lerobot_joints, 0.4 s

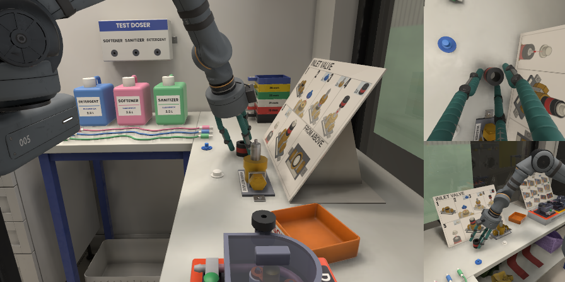R joints 28 -82 52 95 1 6 84, 521 364 34, 28 38 -88, 50 73 47, 56. Torso joints 764. Camera 464 -437 311, -4 95 -32, 100 3 -2
{"j1.pos": 28.4, "j2.pos": -81.9, "j3.pos": 52.1, "j4.pos": 94.5, "j5.pos": 1.1, "j6.pos": 6.3, "j7.pos": 83.8, "grip.pos": 43, "t1.pos": 764.1}

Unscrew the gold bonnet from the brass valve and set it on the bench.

{"j1.pos": 28.4, "j2.pos": -81.8, "j3.pos": 51.2, "j4.pos": 94.8, "j5.pos": 1.0, "j6.pos": 7.0, "j7.pos": 83.5, "grip.pos": 49, "t1.pos": 764.3}
